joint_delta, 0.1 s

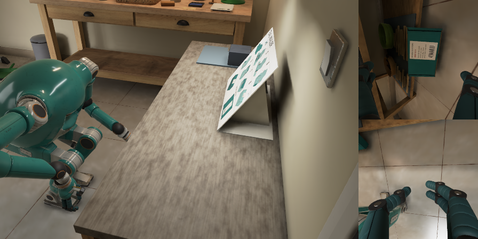R joints 81 115 -84 144 -120 37 -26, 338 -324 387, 6 17 -98, 2 -98 -17, 30, tips 0 -24 145, 12 23 147, -12 24 147. L joints 17 20 -11 111 -24 -42 45, 450 257 216, 71 9 -70, -69 -6 -72, 126, tips 0 92 135, 12 -91 136, -12 -92 136. Torso joints 75. Base. Camera 946 -987 1383, -19 80 -57, 97 24 2

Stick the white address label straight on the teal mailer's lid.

R500499500500500500500501t500500499i500500500m500500500 L546493513406497553514500t500497502i500503502m500502502 B500500500
